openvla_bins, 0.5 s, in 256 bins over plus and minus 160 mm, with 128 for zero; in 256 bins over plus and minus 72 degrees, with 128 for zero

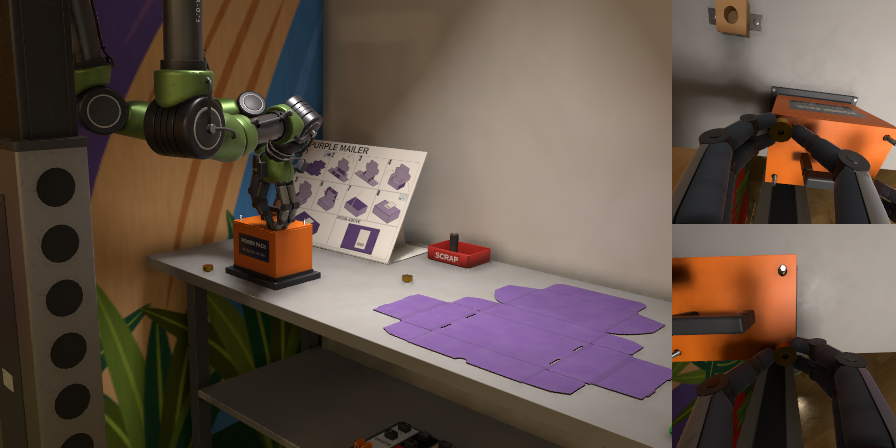R -130 -6 1552, -1 98 22, 74 15 -65, 16, tips 0 -18 145, 12 16 146, -12 16 147. L -159 -36 1694, -1 97 24, 72 17 -67, 15, tips 0 16 144, 12 -17 146, -12 -15 146. Base. Camera 1285, 1 -98 -22

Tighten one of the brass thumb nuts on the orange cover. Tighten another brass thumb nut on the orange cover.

129 128 129 127 154 134 39 128 119 130 128 135 130 128 136 130 128 128 127 127 154 134 36 128 141 133 128 116 132 128 120 131 128 128 128
